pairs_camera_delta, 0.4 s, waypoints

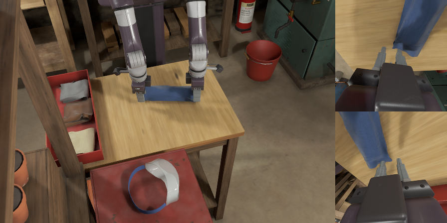R -109 -68 1459, 3 56 83, -6 83 -56, 32. L 121 -67 1451, 3 69 72, 3 -72 69, 30. Base. Camera 1874, -3 -68 -74

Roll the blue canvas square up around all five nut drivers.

R: position x=-1 y=-23 z=-9 rotation rx=-3.2 ry=-0.1 rz=+0.2 grip=+25 | L: position x=+1 y=-24 z=-10 rotation rx=+0.8 ry=+0.4 rz=+0.3 grip=+27 | base forward=+0 left=+0 turn_left=+0.0
